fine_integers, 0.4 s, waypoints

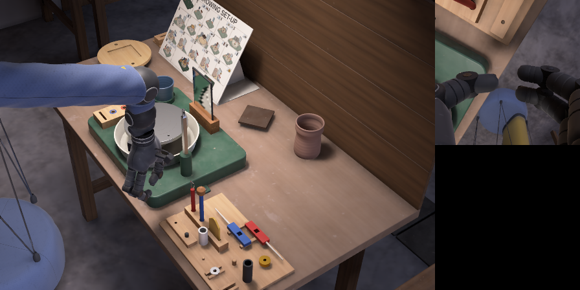R 377 -750 899, 0 1 -100, -89 -45 -1, 22, tips 0 -23 158, 15 22 160, -15 22 161. Base. Camera -139 -1871 2106, 42 63 -65, 83 -56 0
37669,-74989,89925,-26707,16350,60,2222,0,-2313,15849,1517,2150,16036,-1517,2168,16053,0,0,0

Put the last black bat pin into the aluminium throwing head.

39775,-81089,86415,-28936,12105,-23,2232,0,-2305,15881,1517,2160,16028,-1517,2179,16045,39,-32,-1
